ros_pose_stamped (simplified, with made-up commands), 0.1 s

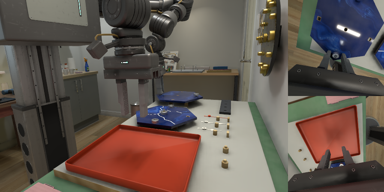R 495 -85 115, 0 0 -100, -99 -17 0, 37. L 330 319 71, 7 4 -100, 30 -95 -2, 33. Base. Camera 737 -382 234, -57 79 -22, 82 57 -5
right_pose: {position: {x: 0.4950, y: -0.0851, z: 0.1153}, orientation: {x: -0.765, y: 0.644, z: 0.000, w: 0.002}}
right_gripper: {position: 0.0369}
left_pose: {position: {x: 0.3305, y: 0.3190, z: 0.0708}, orientation: {x: -0.988, y: -0.151, z: -0.039, w: 0.017}}
left_gripper: {position: 0.0334}
base: {forward: 0.0000, left: 0.0000, turn_left: 0.000}

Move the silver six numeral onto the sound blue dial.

right_pose: {position: {x: 0.4949, y: -0.0852, z: 0.1153}, orientation: {x: -0.765, y: 0.644, z: 0.000, w: 0.003}}
left_pose: {position: {x: 0.3282, y: 0.3187, z: 0.0684}, orientation: {x: -0.992, y: -0.102, z: -0.077, w: 0.015}}
